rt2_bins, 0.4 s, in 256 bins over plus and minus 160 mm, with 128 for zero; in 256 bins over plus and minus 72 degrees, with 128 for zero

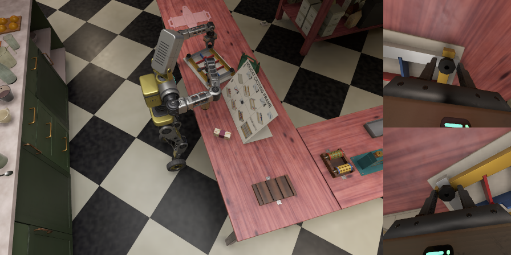R 409 97 998, 0 0 -100, 2 100 0, 50. L 536 473 996, 0 0 -100, 97 24 0, 50. Base. Camera -45 -1134 2547, 11 48 -87, 96 -28 -3

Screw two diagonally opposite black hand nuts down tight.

0 128 128 129 128 128 181 140 128 128 129 128 128 182 140 128 128 128
